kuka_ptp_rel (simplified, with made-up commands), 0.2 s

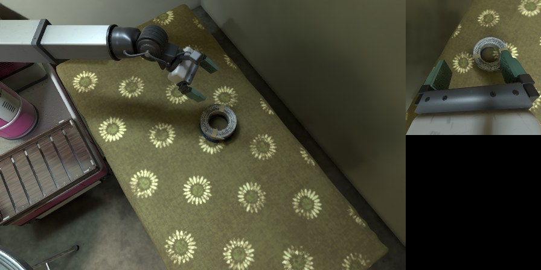R joints -50 97 180 169 -17 -45 -159, 623 769 921, 66 48 -58, 58 -81 0, 94. Camera 944 543 1571, -28 19 -94, 55 84 1

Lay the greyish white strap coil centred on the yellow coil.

PTP_REL {A1 -0.15, A2 0.49, A3 -4.7, A4 -4.6, A5 -0.01, A6 -0.51, A7 -0.01}
